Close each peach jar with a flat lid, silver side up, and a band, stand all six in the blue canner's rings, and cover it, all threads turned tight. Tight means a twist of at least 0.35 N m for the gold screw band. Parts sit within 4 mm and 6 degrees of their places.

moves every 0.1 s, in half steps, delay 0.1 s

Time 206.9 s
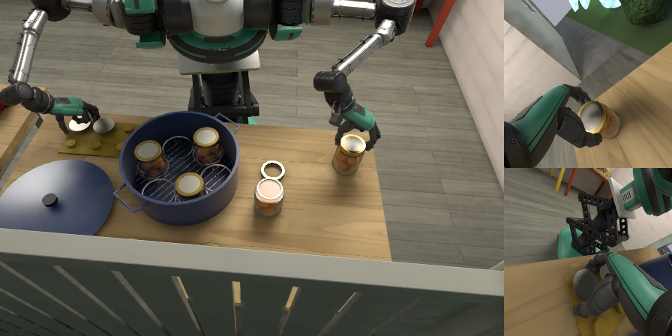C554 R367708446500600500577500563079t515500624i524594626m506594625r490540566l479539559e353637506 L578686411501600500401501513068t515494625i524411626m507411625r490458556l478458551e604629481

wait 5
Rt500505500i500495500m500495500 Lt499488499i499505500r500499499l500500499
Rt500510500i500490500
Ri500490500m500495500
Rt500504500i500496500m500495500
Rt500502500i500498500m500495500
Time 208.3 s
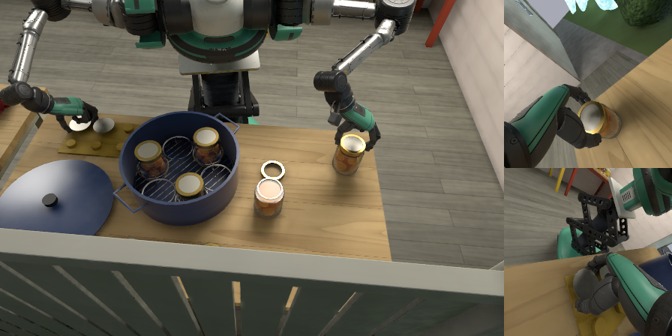C554 R367708446500600500577500563061t515509625i524584626m506586625r490540566l479539559e353637506 L578687411501600500403501523068t514494624i523411625m507411625r490457555l478458551e605630484

R503468497500502500500l500501499 L502510504500590503500
R511452483500508500500 L502512504500608503500
R521442465500516500500r500500499e497506489 L502512504499614501500
R535440442500524500500e493510472 L503510503499612501500e491544606
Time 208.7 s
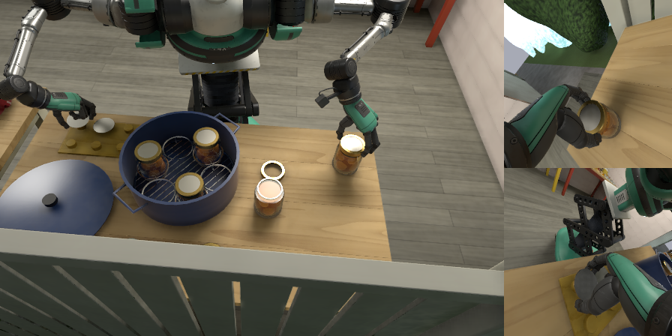C554 R369700443500600500581500559060t515509625i524584626m506584625r490540565l478540558e353637506 L578687411500600500440500580068t515494624i523411625m507411625r490457555l478458551e607637504

R544444424500532500500 L503510503500608503500e489540582
R551450413500536500500t500501500 L503510503500604503500e490530554
R554452410499538499500 L504508501499602501500e492516526
R554456410499540499500 L504508501499600501500
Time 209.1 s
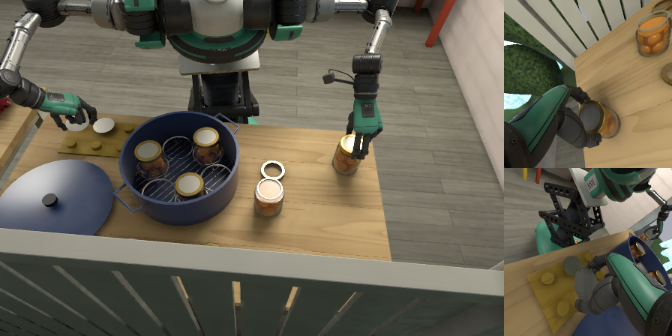C554 R379689427500600500593500538060t515510625i524584626m506584625r490540564l478540558e351638495 L578688412501600500509500600068t515493624i524411625m507411625r490457555l478458551e605642516

R555454409500540500500 L504506501499600501500
R558456406500540500500 L504506498500602503500
R559456402497542500500 L504506498500608503500
R560458398497544500500 L504506498500612503500
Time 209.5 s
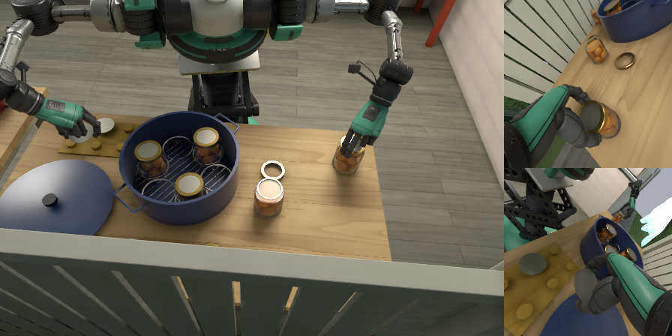C554 R391680408500600501600500510060t515510625i524584626m506584625r490540564l478540558e351637482 L578688412501600500573500569068t515494624i524411625m507411625r490457555l478458551e607639508

R562466393499546501500 L501506499500614500500
R563476389500546500500 L501506499500614500500e495458391
R566486389499546499500 L500506497501616501500
R566494389497546500500 L501506496501616501500
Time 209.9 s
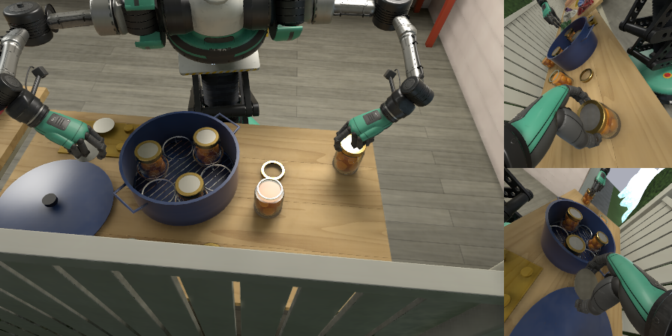C554 R404674386500600501598500478060t515510625i524584626m506584625r490540564l478540558e354635466 L579688412501600499600499495068t515494624i524411625m507411625r490457555l478458551e606631488

R564500387499546501500 L500506497501614501500e470478398
R566500386499546501500e537486420 L500506497500612500500
R566502386497546500500e544484418 L497506497500596500500
R566500386496546502500e552482418 L497504497503574500500
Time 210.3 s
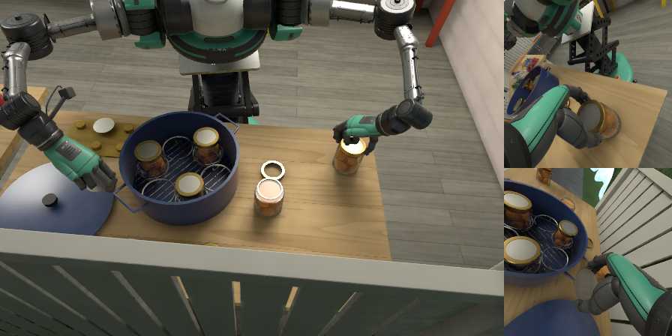C554 R417674363501600501586500448060t515510625i524584626m506584625r490540564l478540558e362633449 L578688411500600499570499428068t515494624i524411625m507411625r490457555l478458551e600627471

R566506386499544501500 L500504500503544500500
R564506387497544500500 L500504500501520499500
R559514399496542502500
R551514413497536503500
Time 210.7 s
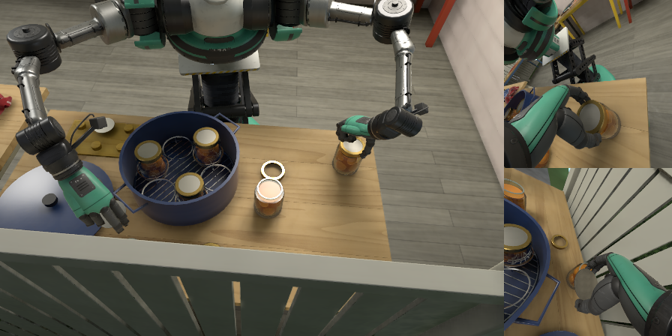C554 R430675341501600501566500425060t515510625i524584626m506584625r490540564l478540558e375631432 L578688411500600499554500416068t515494624i524411625m507411625r490457555l478458551e598626468

R536514435497526503500
R521512460497518503500e535494475
R508508480e517496488 Lt501489500m501508499
R503502491497504500500e504494498
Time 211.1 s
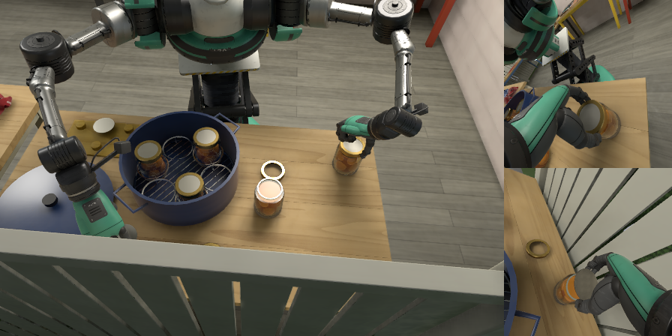C554 R436677332500600501555501417060t515510625i524584626m506584625r490540564l478540558e384630426 L578688411500600500554500416068t515494624i524411625m507411625r490457555l478458551e598627468

Re500498500
hold
R499502501
hold
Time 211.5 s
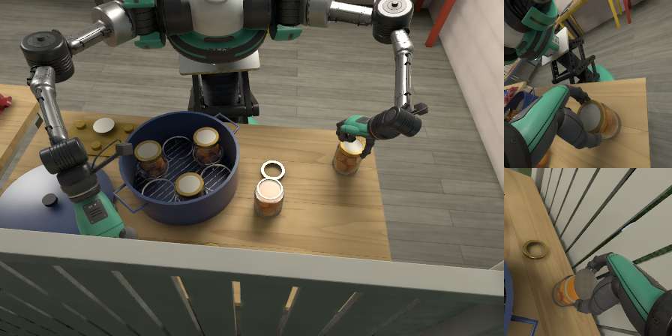C554 R436677331500600500555500416060t515510625i524584626m506584625r490540564l478540558e384630426 L578688411500600500554500416068t515494624i524411625m507411625r490457555l478458551e598626468

hold
hold
R501512499500500503500
R500526497497500506500
R501542496495500509500
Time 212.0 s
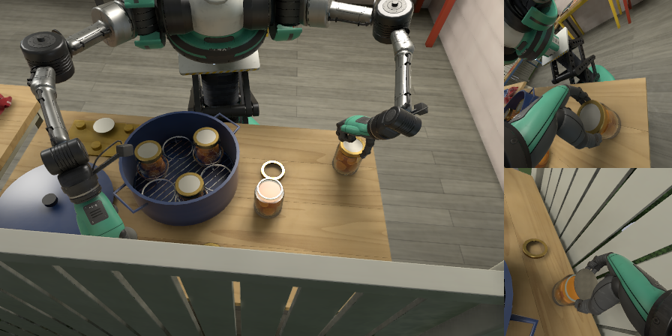C554 R436680331498600499555500416060t515510625i524584626m506584625r490540564l478540558e384631426 L578688411500600499554499416068t515494624i524411625m507411625r490457555l478458551e598626468

R500548497495500509500
R501542499497500506500
R501528499
R501516499499500501500
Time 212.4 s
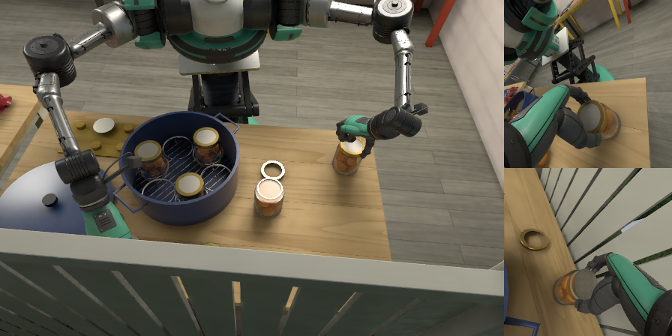C554 R436687330495600496555500416060t515510625i524585626m506584625r490540564l478540558e384633425 L578688411500600499554499416068t515494624i524411625m507411625r490457555l478458551e598626468

R500514500
R499512501
hold
hold
